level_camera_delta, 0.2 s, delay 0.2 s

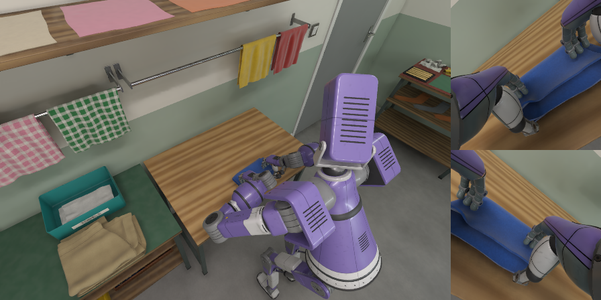R 267 1008 730, -2 100 1, -63 -2 78, 60, tips 15 9 125, 21 84 126, 4 85 125, -13 85 122. L 152 1007 636, -1 100 2, 56 2 -83, 61, tips 15 -9 124, 21 -85 125, 4 -85 125, -13 -85 122. Base. Camera 1052, 2 75 66, 100 -2 0

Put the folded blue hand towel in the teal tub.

R499510502507500505501t500499500i500500500m500500500r500501500 L499511502507500505501t500501500i500500500m500500500r500500500
